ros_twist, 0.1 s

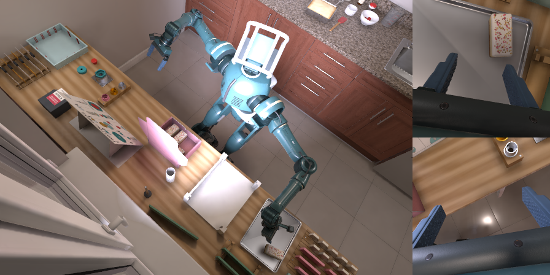R 373 -397 271, 55 1 -83, 1 -100 0, 110. L 343 705 130, -16 44 -88, 95 32 -1, 66. Base. Camera 816 514 1357, -35 -30 -89, -82 56 14

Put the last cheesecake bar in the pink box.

right_twist: {linear: {x: 0.000, y: 0.000, z: 0.000}, angular: {x: 0.00, y: 0.00, z: 0.00}}
right_gripper: {position: 0.110}
left_twist: {linear: {x: -0.039, y: 0.220, z: 0.001}, angular: {x: -0.08, y: -0.03, z: 0.66}}
left_gripper: {position: 0.066}
cmd_vel: {linear: {x: 0.000, y: 0.000}, angular: {z: 0.00}}
